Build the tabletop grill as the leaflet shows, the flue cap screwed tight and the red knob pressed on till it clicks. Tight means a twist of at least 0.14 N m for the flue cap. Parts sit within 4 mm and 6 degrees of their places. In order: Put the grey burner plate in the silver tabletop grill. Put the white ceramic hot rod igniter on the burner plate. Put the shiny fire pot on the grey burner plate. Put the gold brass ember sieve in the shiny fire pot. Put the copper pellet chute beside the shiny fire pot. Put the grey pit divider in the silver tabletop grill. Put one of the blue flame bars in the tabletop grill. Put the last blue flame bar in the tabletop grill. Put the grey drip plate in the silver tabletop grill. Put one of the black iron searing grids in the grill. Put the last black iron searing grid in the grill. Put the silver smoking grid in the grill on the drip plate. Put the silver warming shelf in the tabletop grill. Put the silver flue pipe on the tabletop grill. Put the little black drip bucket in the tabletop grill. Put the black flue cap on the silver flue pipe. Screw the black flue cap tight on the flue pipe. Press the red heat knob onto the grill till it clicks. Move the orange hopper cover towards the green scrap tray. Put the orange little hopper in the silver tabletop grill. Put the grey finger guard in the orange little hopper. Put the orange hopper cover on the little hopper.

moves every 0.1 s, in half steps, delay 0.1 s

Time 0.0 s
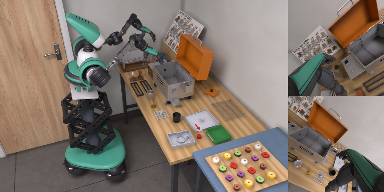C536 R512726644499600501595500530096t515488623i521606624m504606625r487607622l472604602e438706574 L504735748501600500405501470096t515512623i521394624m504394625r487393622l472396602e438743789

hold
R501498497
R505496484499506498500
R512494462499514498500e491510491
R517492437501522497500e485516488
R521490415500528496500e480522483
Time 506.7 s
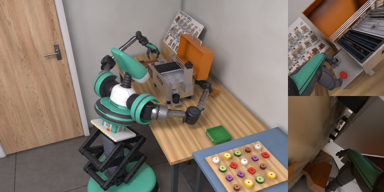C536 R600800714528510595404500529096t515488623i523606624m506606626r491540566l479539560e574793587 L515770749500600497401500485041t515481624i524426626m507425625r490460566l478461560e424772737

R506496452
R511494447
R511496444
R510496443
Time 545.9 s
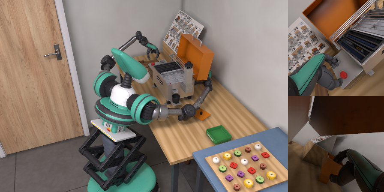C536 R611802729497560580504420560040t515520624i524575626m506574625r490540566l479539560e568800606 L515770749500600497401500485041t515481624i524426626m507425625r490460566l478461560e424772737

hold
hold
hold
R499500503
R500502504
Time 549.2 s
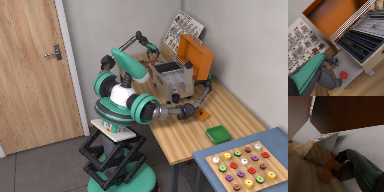C536 R611805731497560580504420560014t515534625i524572626m507554626r490540566l479539560e567801609 L515770749500600497401500485041t515481624i524426626m507425625r490460566l478461560e424772737

Rt502521491i499489497m499489493l501500497
Rt502517493m499488493r500500497
Rt500513495i499495499m498485492r500500497l501501498
Rm498487494l501500498
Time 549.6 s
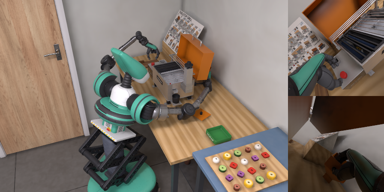C536 R611805731497560580505420560000t517542622i523564624m507552625r490540563l479539557e567801609 L515770749500600497401500485041t515481624i524426626m507425625r490460566l478461560e424772737

Rt497512495i500494499m498490495r500500497l500500498
Rt496514495m498492496r500500497l500500498
Rt496515494i500494498m499492496l500500498
Rt495515494r500501497l500501498
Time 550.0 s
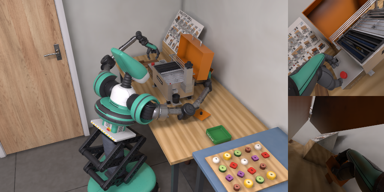C536 R611805731497560580505420560000t519541623i523563624m507548624r490540559l479540554e567800609 L515770749500600497401500485041t515481624i524426626m507425625r490460566l478461560e424772737

hold
hold
Rt495515494m501491495r499501499l500501499
hold
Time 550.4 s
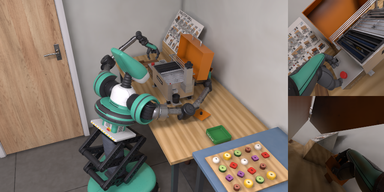C536 R611805731497560580505420560000t518542623i523562624m504548624r491541557l479541552e567800609 L515770749500600497401500485041t515481624i524426626m507425625r490460566l478461560e424772737

hold
Rt494514494r500501499l500501499
hold
hold
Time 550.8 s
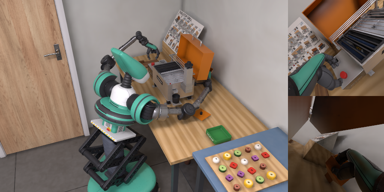C536 R611805731497560580505420560000t519542623i523562624m507549625r490542556l478542551e567800609 L515770749500600497401500485041t515481624i524426626m507425625r490460566l478461560e424772737

Rt492514494m499491495r500501500
hold
R499496498
Rt491515493m497493495
hold
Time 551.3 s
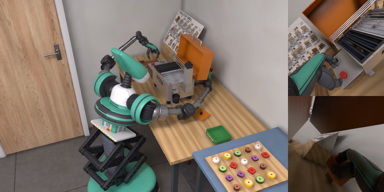C536 R611805731497560580505420560000t519541623i523562624m508548625r490543556l478542551e567800609 L515770749500600497401500485041t515481624i524426626m507425625r490460566l478461560e424772737

hold
Rt491514493m499491495
R498496496
R500496491
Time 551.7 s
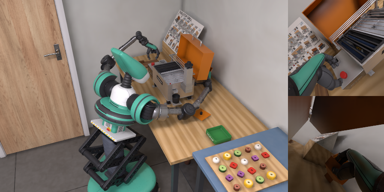C536 R611805731497560580505420560000t517542623i523562624m505550625r490543556l478542551e567800609 L515770749500600497401500485041t515481624i524426626m507425625r490460566l478461560e424772737

R503496485t492513494m501489493
R507496478
R510496472m502487492
R510494468
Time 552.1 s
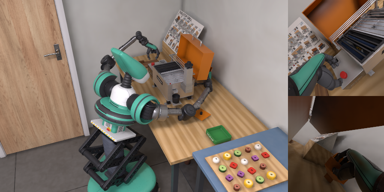C536 R612804727497560580505420560000t515542623i523562624m502549625r490543556l478542551e568801605 L515770749500600497401500485041t515481624i524426626m507425625r490460566l478461560e424772737

R509494466
R511492465
R512494462499498498500
R513490457497498499500
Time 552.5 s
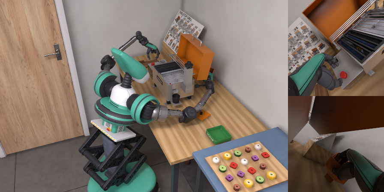C536 R615804721497560580505420560000t515541623i523562624m504550625r490543556l478542551e570802599 L515770749500600497401500485041t515481624i524426626m507425625r490460566l478461560e424772737

R515490451495496498500
R518490448493496499500e512482462
R516490449493496499500e512482462
R516490449495498498500e508484464
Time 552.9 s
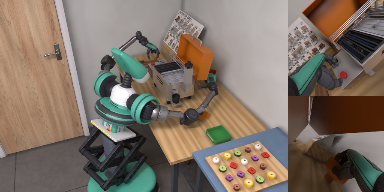C536 R618802711495564577503423564000t515541623i523562624m504550625r490543556l478542551e572799591 L515770749500600497401500485041t515481624i524426626m507425625r490460566l478461560e424772737

R517490446495498498500e506488465
R516486444493496499500
R513490443492496497500
R513488443492496497500
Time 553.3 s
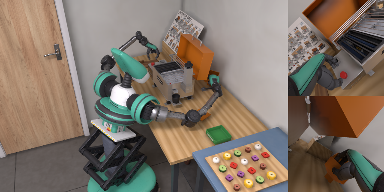C536 R622801699494568573501426568000t515541623i523562624m504550625r490543556l478542551e573796584 L515770749500600497401500485041t515481624i524426626m507425625r490460566l478461560e424772737

R512488442490496498500
R510486443487494498500
R510488441486494499500
R508488437486494499500
